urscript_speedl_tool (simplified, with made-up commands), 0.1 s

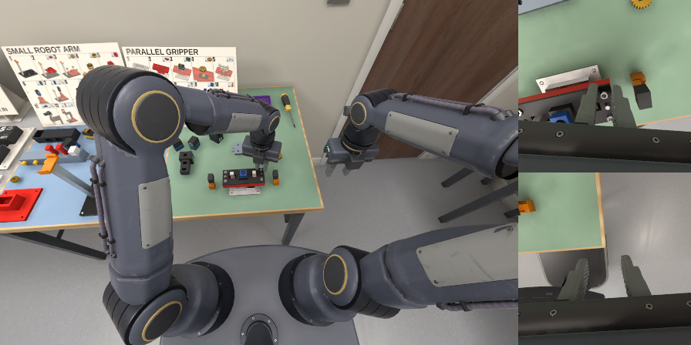R 221 498 313, 0 100 0, 100 0 8, 40. L 8 590 391, 0 100 0, 97 0 -26, 16. Base. Head -4 58. Camera 670, 0 85 53, 100 0 0

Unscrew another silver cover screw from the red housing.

right: speedl(in_tool([0.000, 0.000, 0.000, 0.00, 0.00, 0.00]), a=5)
right: rq_move(162)
left: speedl(in_tool([-0.005, 0.016, 0.009, 0.01, 0.00, 2.14]), a=5)
left: rq_move(217)
set_base([0.000, 0.000, 0.00])
set_head([0.00, 0.00])
